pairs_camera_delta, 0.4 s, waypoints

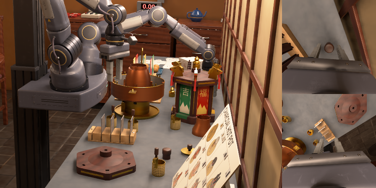R -96 -61 1575, -3 96 28, -62 20 -76, 36. L 354 -5 2257, 9 90 43, 79 20 -58, 54. Base. Camera 651, 4 -96 -28

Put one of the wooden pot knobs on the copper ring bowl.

R: position x=+0 y=+0 z=+1 rotation rx=+0.4 ry=+0.4 rz=+0.4 | L: position x=+0 y=-1 z=+0 rotation rx=+0.1 ry=+0.6 rz=-0.1 grip=-29 | base forward=+0 left=+0 turn_left=+0.0
